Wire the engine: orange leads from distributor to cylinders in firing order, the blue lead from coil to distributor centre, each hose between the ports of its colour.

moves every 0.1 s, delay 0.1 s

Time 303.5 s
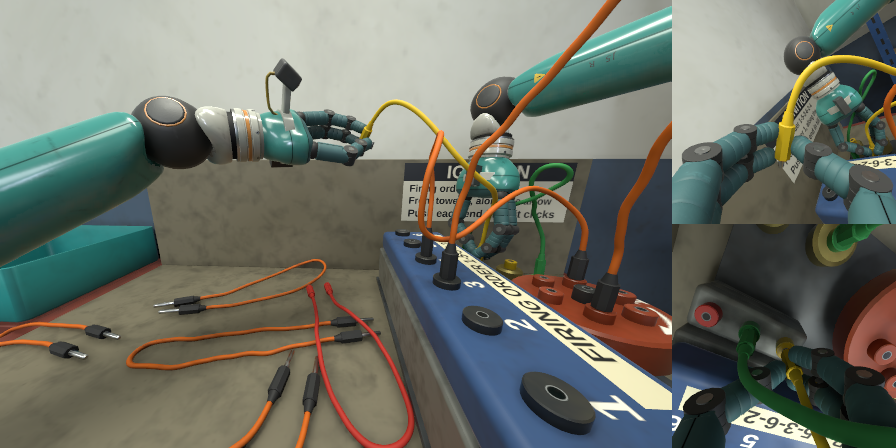C514 R560535339492599487548492413000t500494644i512512648m488509647e602467283 L508492341588497547539559429008t500513645i512489647m488487646e413525262 E496513

hold
hold
R500503501498498504500t500498502i500491497m500495498
R500504502496497508500t500496503i500493498m500492497
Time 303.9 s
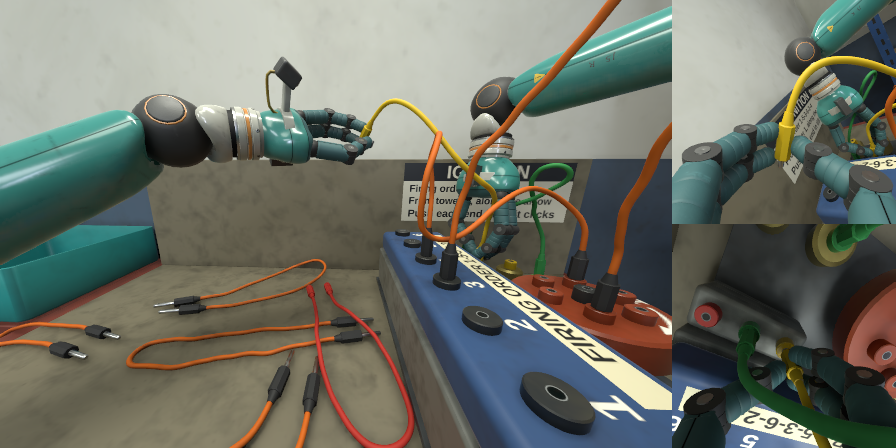C514 R560535339492599486548492413000t500494644i512512648m488510647e602467283 L508492341588497547539559429008t500513645i512489647m488487646e413525262 E496513

R500504502495496510500t500495503i500494498m500489495
R500504501495496511500t500498502m500490495
R499504501495496511500t500503499i500497499m500493496
R498503502495496511500t500508496m500497498
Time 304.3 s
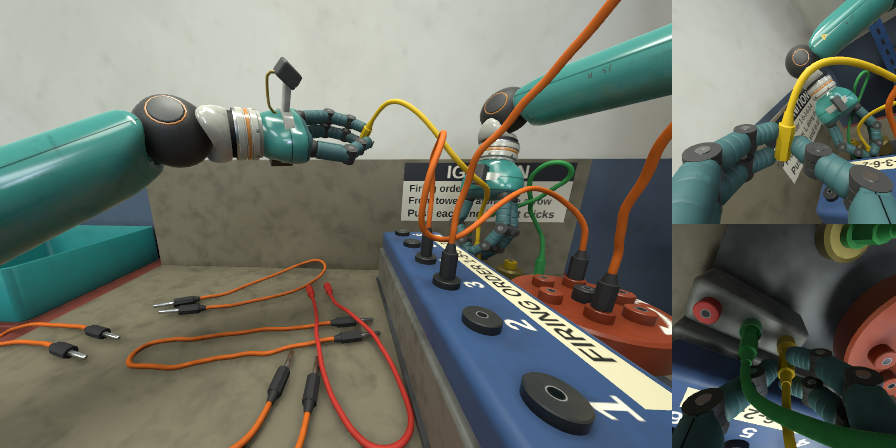C514 R561535339479595479554493416001t500488647i512509646m488502644e602470283 L508492341588497547539559429008t500513645i512489647m488487646e413525262 E496513

R498503502494496511500 L499500500
R498503501494496511500
R497503500495496512500t500505497m500505502
R497503500495496511500t500507496m500508503
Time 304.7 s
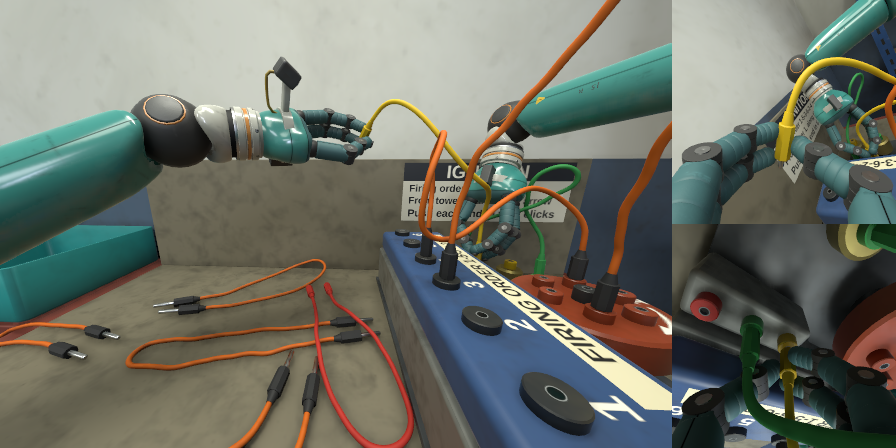C514 R561535340467590470559495419000t500490646i512512646m488503644e599475285 L508492341588497547539559429008t500513645i512489647m488487646e413525262 E496513

R496503500497497508500t500509495m500510504
Rt500510495i500495499m500509503
Rt500510495i500495498
R497503499499500501500t500509496m500502500
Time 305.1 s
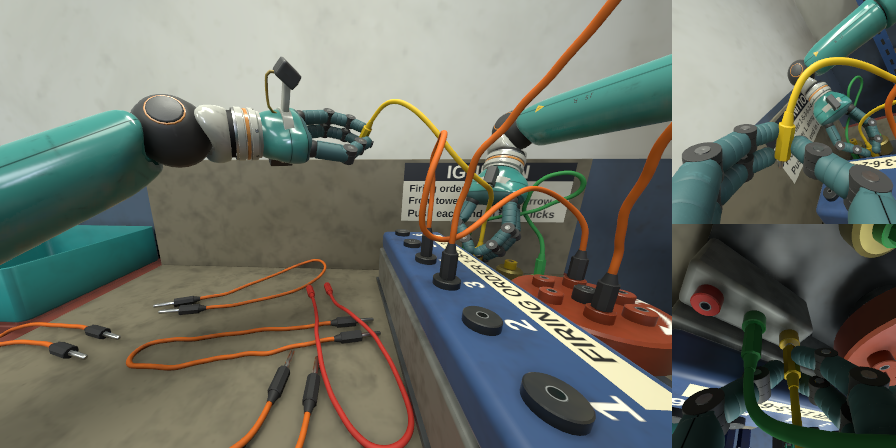C514 R561535340461586467562497421002t500493644i512514647m488511648e596477286 L508492341588497547539559429008t500513645i512489647m488487646e413525262 E496513

hold
hold
R497503499
R496503499
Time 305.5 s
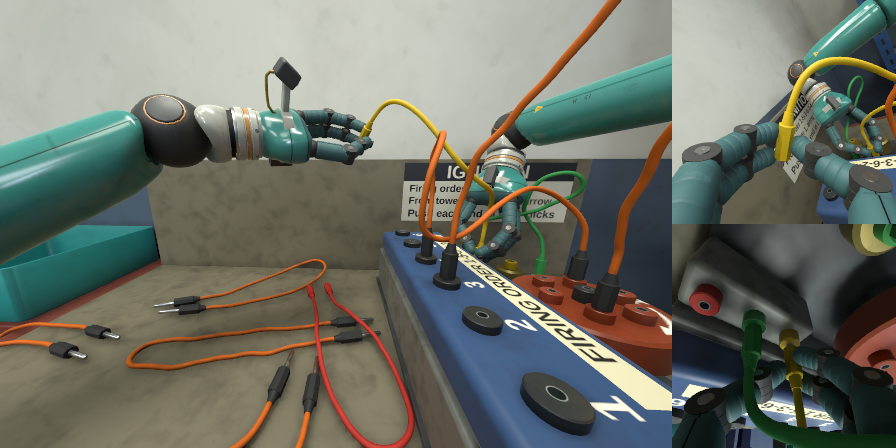C514 R561535340461586466562497421002t500495644i512515646m488513648e596477287 L508492341588497547539559429008t500513645i512489647m488487646e413525262 E496513

R495503499
R495503499
R495503499
hold
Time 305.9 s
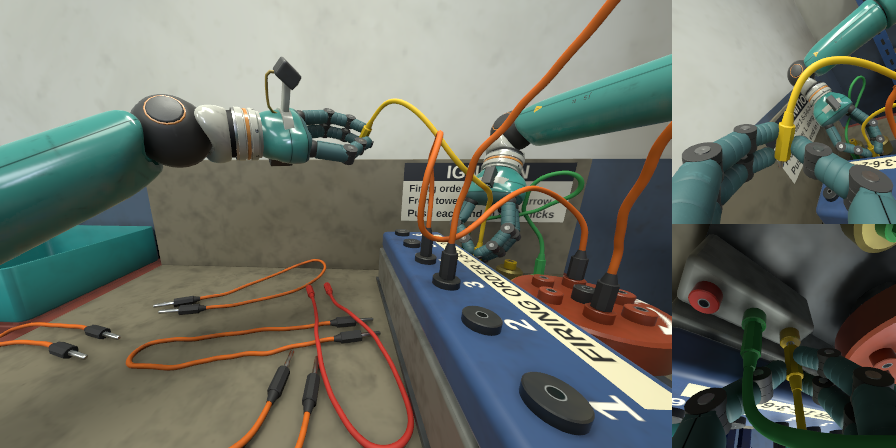C514 R560535340461586466561497421003t500495643i512516646m488513648e596477287 L508492341588497547539559429008t500513645i512489647m488487646e413525262 E496513

hold
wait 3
L499501500
hold
hold
